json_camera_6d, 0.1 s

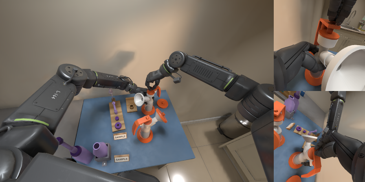R 80 -15 587, 0 64 77, -100 -6 5, 0, tips 13 32 105, 20 47 105, 5 43 103, -8 34 55, -18 33 50. L 76 64 679, 45 89 5, -81 43 -41, 37, tips 12 -18 104, 20 -67 105, 4 -66 105, -8 -35 47, -18 -35 43. Base. Camera 657, 0 -66 -76
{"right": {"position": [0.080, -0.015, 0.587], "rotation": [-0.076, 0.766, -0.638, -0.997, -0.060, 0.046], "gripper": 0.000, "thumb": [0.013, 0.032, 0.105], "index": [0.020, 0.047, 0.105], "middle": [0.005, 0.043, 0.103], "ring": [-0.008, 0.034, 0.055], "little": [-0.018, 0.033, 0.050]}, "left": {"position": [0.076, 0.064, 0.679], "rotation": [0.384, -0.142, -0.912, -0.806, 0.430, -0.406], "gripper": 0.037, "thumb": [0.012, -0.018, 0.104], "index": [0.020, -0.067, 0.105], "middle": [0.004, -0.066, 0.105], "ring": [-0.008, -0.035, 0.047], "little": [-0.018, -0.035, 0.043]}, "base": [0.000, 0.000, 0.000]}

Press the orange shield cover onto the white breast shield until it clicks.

{"right": {"position": [0.082, -0.008, 0.594], "rotation": [-0.076, 0.761, -0.645, -0.997, -0.056, 0.052], "gripper": 0.007, "thumb": [0.013, 0.032, 0.104], "index": [0.020, 0.047, 0.106], "middle": [0.006, 0.059, 0.111], "ring": [-0.008, 0.034, 0.056], "little": [-0.018, 0.033, 0.051]}, "left": {"position": [0.076, 0.068, 0.686], "rotation": [0.384, -0.142, -0.912, -0.806, 0.429, -0.407], "gripper": 0.022, "thumb": [0.015, -0.054, 0.089], "index": [0.018, -0.043, 0.099], "middle": [0.005, -0.046, 0.098], "ring": [-0.008, -0.036, 0.046], "little": [-0.018, -0.035, 0.043]}, "base": [0.000, 0.000, 0.000]}
